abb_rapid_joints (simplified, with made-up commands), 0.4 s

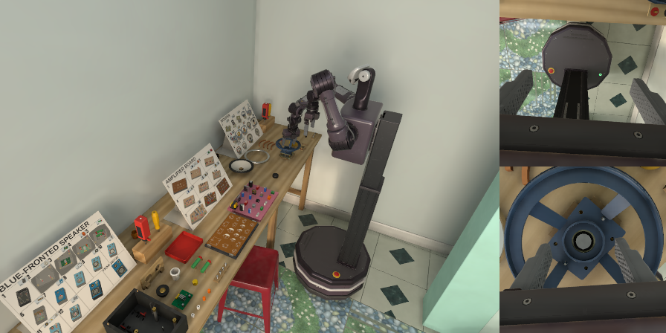R joints 100 36 -116 105 -74 -11 21, 485 -190 898, 18 -16 -97, -68 -73 0, 71. L joints 156 10 -114 122 -41 49 -150, 307 -20 1130, 0 0 -100, 0 -100 0, 110. Torso joints 745. Base. Camera -138 1579 1964, 38 -73 -57, -88 -48 3
T_ROB_R: MoveAbsJ [99.7,35.8,-115.7,105.1,-73.6,-10.8,21.5], v10, fine, tool0;
T_ROB_R: g_MoveTo 70.5;
T_ROB_L: MoveAbsJ [156.3,10.0,-114.0,122.2,-41.3,48.8,-149.8], v10, fine, tool0;
T_ROB_L: g_MoveTo 110.0;
Set_torso [744.6];
Set_base [0.0,0.0,0.0];

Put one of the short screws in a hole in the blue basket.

T_ROB_R: MoveAbsJ [99.7,35.7,-116.1,105.2,-73.3,-10.8,21.5], v20, fine, tool0;
T_ROB_L: MoveAbsJ [156.1,9.9,-113.9,122.3,-41.3,48.6,-149.6], v20, fine, tool0;
Set_torso [749.5];
Set_base [0.0,0.1,0.0];
